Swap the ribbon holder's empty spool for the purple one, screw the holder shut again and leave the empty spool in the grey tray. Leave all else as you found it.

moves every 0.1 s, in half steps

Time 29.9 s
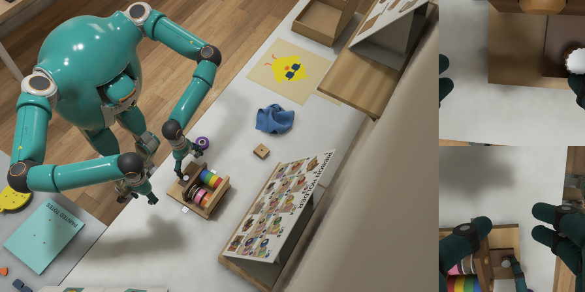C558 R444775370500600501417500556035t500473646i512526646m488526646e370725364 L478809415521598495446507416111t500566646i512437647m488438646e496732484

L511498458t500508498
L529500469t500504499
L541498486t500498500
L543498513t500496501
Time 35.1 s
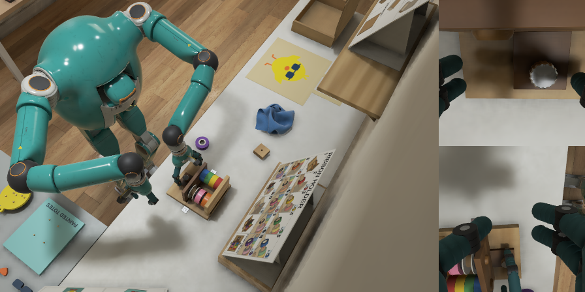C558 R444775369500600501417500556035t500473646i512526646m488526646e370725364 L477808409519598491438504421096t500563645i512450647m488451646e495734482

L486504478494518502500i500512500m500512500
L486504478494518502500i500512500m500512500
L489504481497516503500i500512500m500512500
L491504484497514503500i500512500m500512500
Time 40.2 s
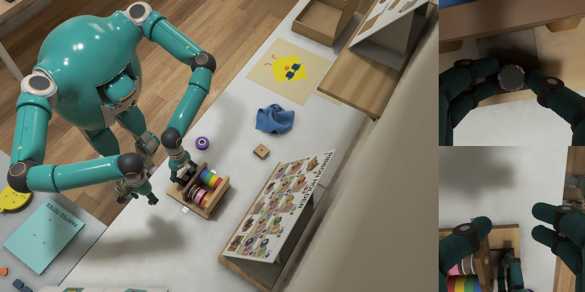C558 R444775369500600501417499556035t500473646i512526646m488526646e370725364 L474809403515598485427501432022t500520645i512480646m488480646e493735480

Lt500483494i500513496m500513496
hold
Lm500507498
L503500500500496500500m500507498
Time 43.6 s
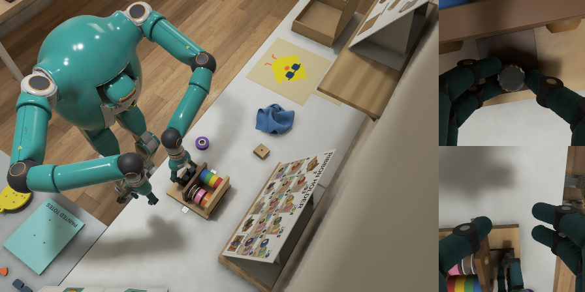C558 R444775369500600501417499556035t500473646i512526646m488526646e370725364 L474809403515598485427500431020t500520645i512483646m488484646e493735480

Lt500484495i500508497m500508497
Lt500484495i500509497m500510497
L500498500500486500500t500485494i500509496m500511496
L500498500500462500500t500484494i500511496m500512496
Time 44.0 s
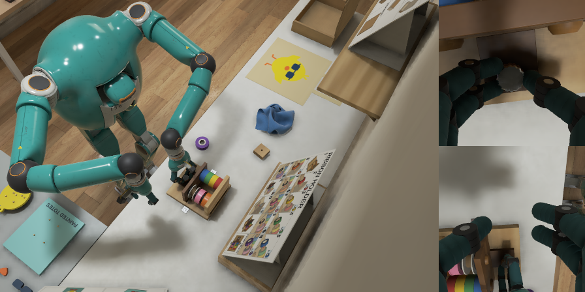C558 R444775369500600501417499556035t500473646i512526646m488526646e370725364 L474809403515598486433500426016t500517645i512484646m488485646e492735480

L502496499500444500500
L502494499500438500500
L500494500499452498500i500510496
L500494500499476498500
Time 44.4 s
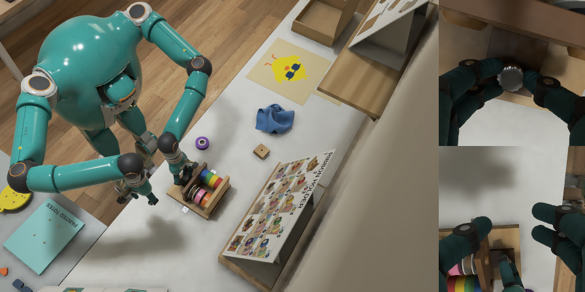C558 R444775369500600501417499556035t500473646i512526646m488526646e370725364 L474809403520598493466500406016t500518645i512484646m488486646e489736476

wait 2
Lt500488495i500508497m500509496
Lt500496499i500503499m500503499
Lt500501500i500499500m500499500
Lt500502500i500498500m500498500
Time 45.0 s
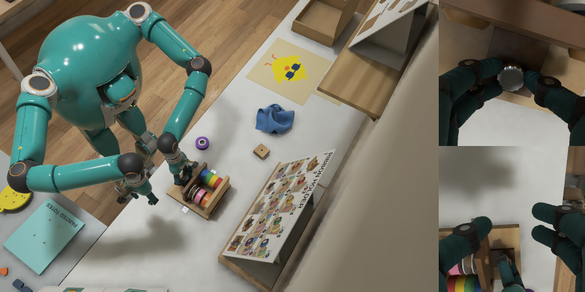C558 R444775369500600501417500556035t500473646i512526646m488526646e370725364 L474809403520598493467500406018t500519646i512484646m488485647e489736476

Lt500503500i500496500m500497500
Lt500504500i500495500m500496500
L500502500t500507499i500494500m500491500
Lt500505499i500495500
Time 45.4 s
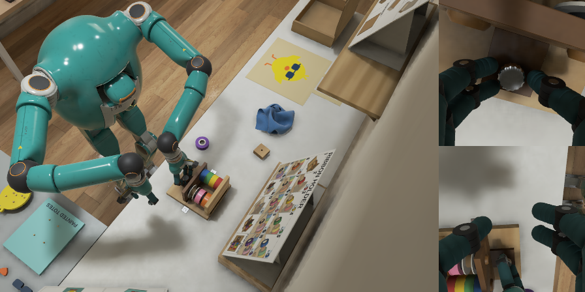C558 R444775369500600501417499556035t500473646i512526646m488526646e370725364 L474808403520598493467500406027t500523646i512479646m488480647e489735476

Lm500495500
Li500498500m500498500
L500500500500504500500
L500504500500526500500
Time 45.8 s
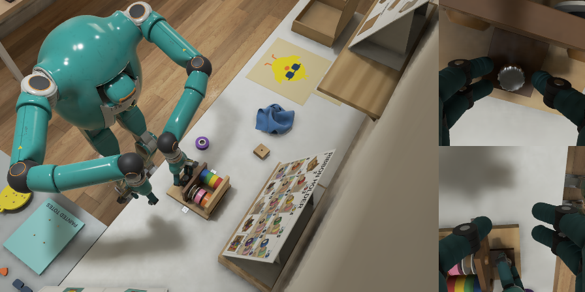C558 R444775369500600501417499556035t500473646i512526646m488526646e370725364 L474809403520598492463500407034t500527645i512476646m488475647e489736477

L500506503501550502500
L501504504501560502500
L503500503500558500500t500497500i500503500m500504500
L500500500500536500500t500489500i500510500m500511500
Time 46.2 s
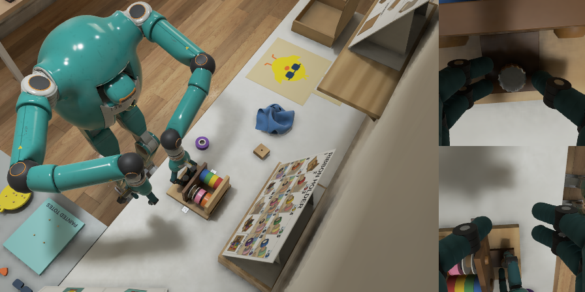C558 R444775369500600501417499556035t500473646i512526646m488526646e370725364 L474809403515598486431500428034t500526645i512476646m488476647e492735480

L500500500500512500500
Lt500497499i500503499m500503499
Lt500493497i500505498m500505497
Lt500487494i500509496m500509496
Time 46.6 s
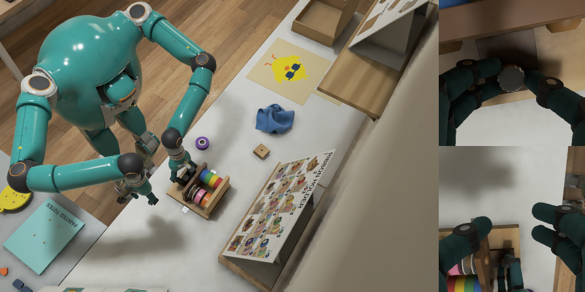C558 R444775369500600501417499556035t500473646i512526646m488526646e370725364 L474810403514598485427500431019t500519645i512483645m488484645e493735480

L500498500500496500500
L500498500500474500500t500486495i500510497m500509497
L499496498500450500500
L499494498500440500500
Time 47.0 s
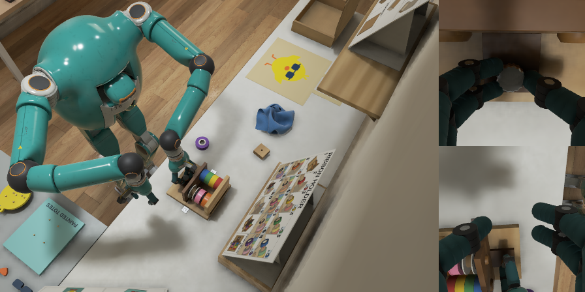C558 R444775369500600501417499556035t500473646i512526646m488526646e370725364 L474809403517598489447500415016t500517644i512484646m488485645e491736478

L500494497499442498500i500510497m500509497
L500498500499464498500
L500500500500488500500
hold
